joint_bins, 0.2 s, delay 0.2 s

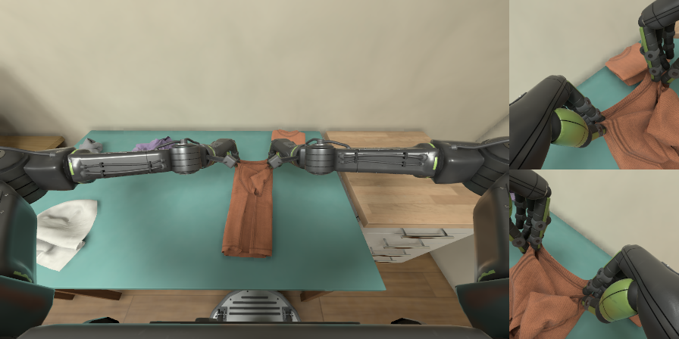R joints 92 42 -106 116 29 -47 89, 523 -56 942, 23 28 -93, 92 26 30, 0, tips 15 34 124, 21 47 124, 3 47 125, -13 47 121, -28 49 109. L joints 87 45 -100 116 30 -47 84, 524 67 942, 23 -28 -93, -92 26 -30, 0, tips 15 -37 125, 21 -50 126, 4 -51 126, -13 -47 122, -28 -49 109. Torso joints 401. Base. Head 0 48. Camera 102 0 1368, 67 0 -74, 0 -100 0

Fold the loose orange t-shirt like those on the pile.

122 134 134 145 110 118 137 0 128 128 128 128 128 128 128 128 128 128 128 128 128 128 128 122 136 133 145 110 120 138 0 128 128 128 128 128 128 128 128 128 128 128 128 128 128 128 128 128 128 128 128 128
